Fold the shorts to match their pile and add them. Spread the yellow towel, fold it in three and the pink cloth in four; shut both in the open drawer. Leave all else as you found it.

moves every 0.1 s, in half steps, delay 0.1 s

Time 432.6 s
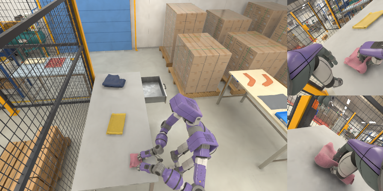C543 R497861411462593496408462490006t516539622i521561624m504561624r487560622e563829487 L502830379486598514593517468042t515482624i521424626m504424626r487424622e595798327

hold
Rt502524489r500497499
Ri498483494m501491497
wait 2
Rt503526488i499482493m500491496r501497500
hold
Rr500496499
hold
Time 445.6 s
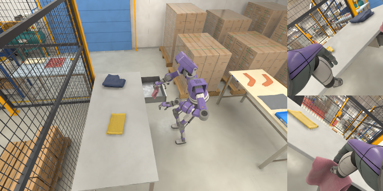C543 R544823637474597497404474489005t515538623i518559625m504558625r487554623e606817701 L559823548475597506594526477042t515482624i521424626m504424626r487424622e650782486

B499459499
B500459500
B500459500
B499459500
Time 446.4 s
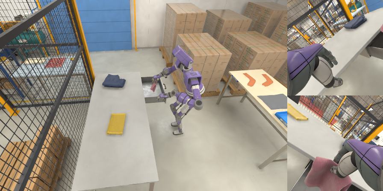C543 R541823672474597498404474490005t515538623i518559625m504558625r487554623e604817737 L556823583475597507594526476042t515482624i521424626m504424626r487424622e647782521

B500461500
B499461499
B499461499
B499463500
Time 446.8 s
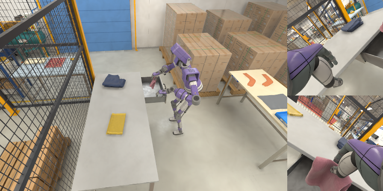C543 R540823690474597498404474490005t515538623i518559625m504558625r487554623e602817754 L554823600475597507594526476042t515482624i521424626m504424626r487424622e645782539

B500464500
B500465500
B500465500
B499467500
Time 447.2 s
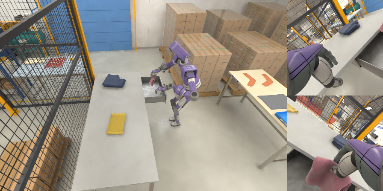C543 R538823705474597498404474490005t515538623i518559625m504558625r487554623e601817770 L552823616475597507594526476042t515482624i521424626m504424626r487424622e643782555

B499468499
B499469499
B500470500
B500471500
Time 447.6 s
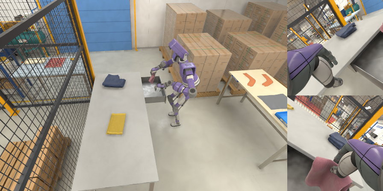C543 R537823719474597498404474490005t515538623i518559625m504558625r487554623e600817784 L551823630475597507594526476042t515482624i521424626m504424626r487424622e642782569

B500474500
B500475500
B499476500
B499478499
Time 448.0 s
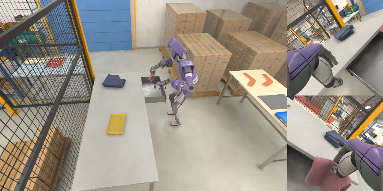C543 R536823731474597498404474490005t515538623i518559625m504558625r487554623e599817796 L550823642475597507594526476042t515482624i521424626m504424626r487424622e641782581

B500479499
B500481500
B500483500
B500484500
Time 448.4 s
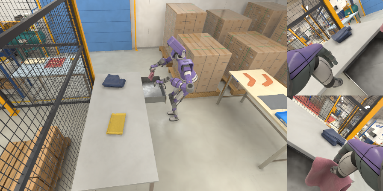C543 R535823740474597498404474490005t515538623i518559625m504558625r487554623e598817805 L549823651475597507594525476042t515482624i521424626m504424626r487424622e640782590

B500486500
B500488500
B500490500
B500492500
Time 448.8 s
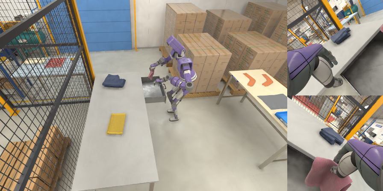C543 R535823746474597498404474490005t515538623i518559625m504558625r487554623e598817811 L549823657475597507594525476042t515482624i521424626m504424626r487424622e640782596

B499494500
B499495500
hold
hold
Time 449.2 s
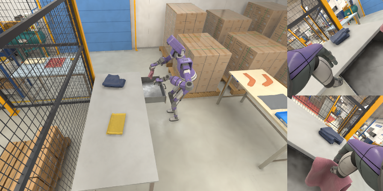C543 R535823748474597498404474490005t515538623i518559625m504558625r487554623e598817814 L549823659475597507594526476042t515482624i521424626m504424626r487424622e640782599

hold
hold
hold
hold
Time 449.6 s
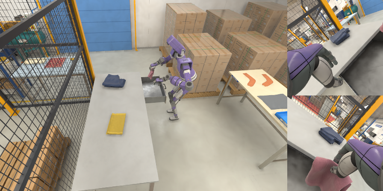C543 R535823748474597498404474490005t515538623i518559625m504558625r487554623e598817815 L549823659475597507594526476042t515482624i521424626m504424626r487424622e640782599

hold
hold
hold
hold
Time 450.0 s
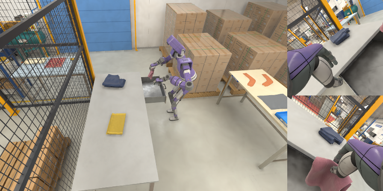C543 R535823748474597498404474490005t515538623i518559625m504558625r487554623e598817815 L549823659475597507594526476042t515482624i521424626m504424626r487424622e640782599

hold
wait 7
R500504498500502496500
R502508498501502494500
R502512496501504490500
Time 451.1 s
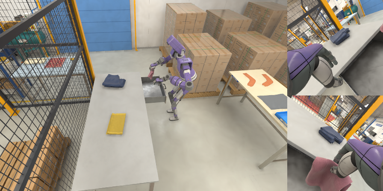C543 R535824748476597498403476491005t515538623i518559625m504558625r487554623e597817814 L549823659475597507594526476042t515482624i521424626m504424626r487424622e640782599

R505518494501506486500i502480492
R507522493502506482500
R507526493500506480500
R507528495500508480500
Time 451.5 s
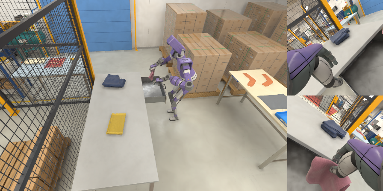C543 R537828747487599500401487494005t517538624i523558626m504558625r487554623e595819810 L549823659475597507594525476042t515482624i521424626m504424626r487424622e640782599

R509528493500508480500
R509526493500508480500m500490495
R509526493500508478500t502531485
R509528493500508478500r501497499
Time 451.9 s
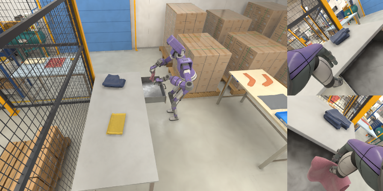C543 R539834746502600500400502501005t517537624i523557625m504557625r487554623e594821806 L549823659475597507594526476042t515482624i521424626m504424626r487424622e640782599

R509528493500508480500
R509530493500508480500
R509530493500510480500
R509530491500510480500
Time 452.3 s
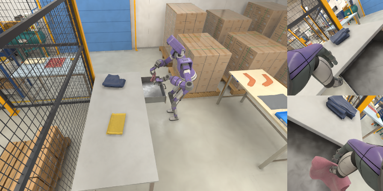C543 R542841744518598499402518507005t517537624i523557625m504557625r487554623e593823801 L549823659475597507594526476042t515482624i521424626m504424626r487424622e640782599

R511530491498508480500
R511532493498508482500
R511532493498510482500
R511530493496510481500
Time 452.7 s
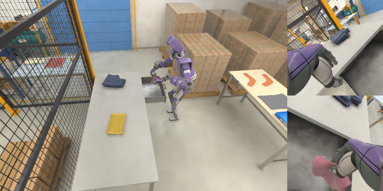C543 R544848742532595496406532513005t517537624i523557625m504557625r487554623e593825796 L549823659475597507594526476042t515482624i521424626m504424626r487424622e640782599

R511532493496510480500
R513532491496510480500e503504490
R513532491496510481500e498500500
R513532493496510481500e495496508
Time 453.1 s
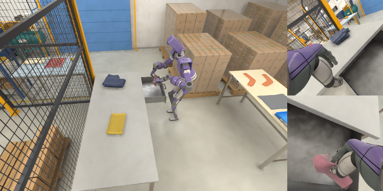C543 R548854740545589490413546519005t517537624i523556625m504557625r487554623e594827793 L549823659475597507594526476042t515482624i521424626m504424626r487424622e640782599

R513532493496510481500e495494510
R511528493496510483500e495494506
R511526495495508485500e500498504
R508520497497506490500e500498504
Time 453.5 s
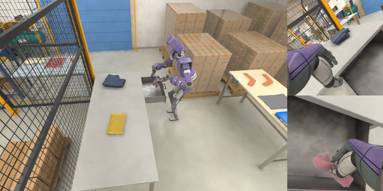C543 R551861738555582484422558523005t517536624i523556625m504556625r487554623e593826794 L549823659475597507594526476042t515482624i521424626m504424626r487424622e640782599

R506514497499504494500e497498506
R502506498e498498504
R500502500498500498500e500500502
R500500500e500498500
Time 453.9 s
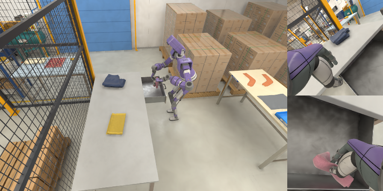C543 R552863738558579481425561524005t517536624i523556625m504556625r487554623e593825795 L549823659475597507594526476042t515482624i521424626m504424626r487424622e640782599

hold
hold
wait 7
R502502496500502500500
R505506490502502502500
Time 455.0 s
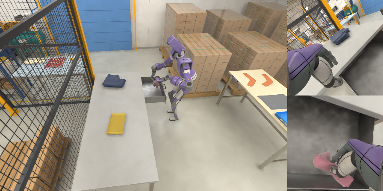C543 R552863738559579481425562524005t517536624i523556625m504556625r487554623e593825795 L549823659475597507594526476042t515482624i521424626m504424626r487424622e640782599

R510510483502504504500
R512512477502506504500
R515516473502506504500
R513522473503506506500
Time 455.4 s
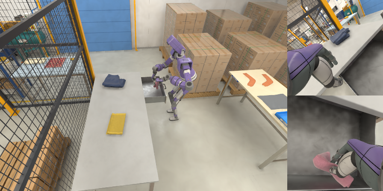C543 R554866734556581480424559527005t517536624i523556625m504556625r487554623e594827793 L549823659475597507594526476042t515482624i521424626m504424626r487424622e640782599

R510528481503506506500
R503530490
R493526507500502502500
R484522522
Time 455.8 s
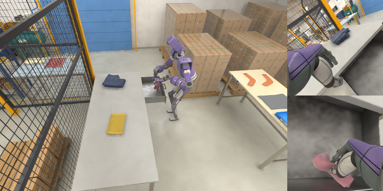C543 R555872730552583480423556531005t516536624i523556625m504556625r487554623e597829790 L549823659475597507594526476042t515482624i521424626m504424626r487424622e640782599

R479516532500500500500
R477512532
R477512532500498500500
R477512530
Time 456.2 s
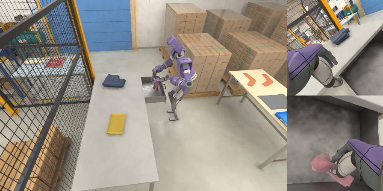C543 R551875737552583480423556531005t516536624i523556625m504556625r487554623e597828794 L549823659475597507594526476042t515482624i521424626m504424626r487424622e640782599

R475514530
R475516530500498502500
R475518526500496502500
R476518524502496502500
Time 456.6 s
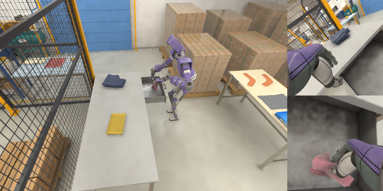C543 R546879743552583480422556529005t516536624i523556625m504556625r487554623e596826796 L549823659475597507594526476042t515482624i521424626m504424626r487424622e640782599

R476520524502494504500
R476522524502492504500
R476522522502492504500
R476522520501490506500
